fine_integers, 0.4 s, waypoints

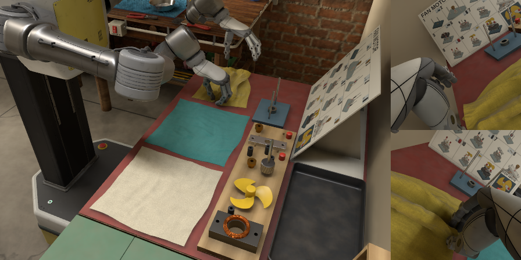R 545 102 16, 3 6 -100, 100 0 3, 15, tips 16 36 133, 25 67 135, 7 68 135, -11 62 131. L 562 307 78, 20 -7 -98, -98 0 -20, 96, tips 9 5 134, 25 -108 135, 7 -107 135, -12 -108 132. Base. Camera 855 -846 677, -29 72 -63, 92 38 1
54547,10216,1607,-22082,-22031,-1077,1481,1632,3634,13292,2512,6671,13532,672,6798,13497,-1107,6200,13107,56194,30720,7773,-21331,21567,-2929,9623,949,494,13403,2455,-10784,13530,674,-10713,13542,-1161,-10790,13177,0,0,0

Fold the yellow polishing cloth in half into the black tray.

54391,10250,1228,-21969,-21932,-1106,1708,1545,3298,13373,2517,6661,13534,671,6677,13545,-1109,6192,13109,56373,30659,7762,-21302,21552,-2973,10370,869,1065,13309,2452,-11283,13533,667,-11260,13539,-1159,-11362,13175,-1,4,-2
